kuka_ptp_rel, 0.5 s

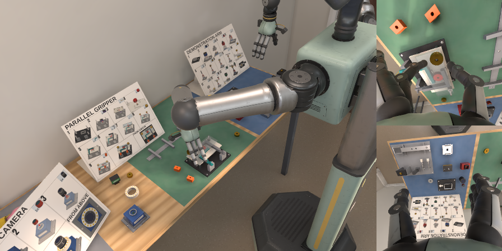R joints 138 37 -123 122 -70 31 79, 447 -187 343, 0 0 -100, 0 100 0, 126, tips 0 -75 145, 23 74 147, 0 74 147, -23 74 147. L joints 94 61 -117 106 -67 -3 -69, 461 358 79, -2 -2 -100, 93 -38 -1, 40, tips 0 25 145, 23 -102 129, 0 -32 147, -23 -101 131. Torso joints 769. Base. Camera -267 995 1098, 56 -49 -67, -71 -69 -9

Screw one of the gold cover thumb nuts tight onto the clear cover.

R: PTP_REL {A1 -0.05, A2 -0.05, A3 -0.02, A4 -0.09, A5 0.01, A6 0.00, A7 -0.04}
L: PTP_REL {A1 -0.06, A2 0.85, A3 -0.39, A4 -0.64, A5 -0.22, A6 -0.83, A7 -1.39}
L: GRIP(32.6)
L: SET_middle({middle_x 0.0, middle_y 9.3, middle_z 0.0})
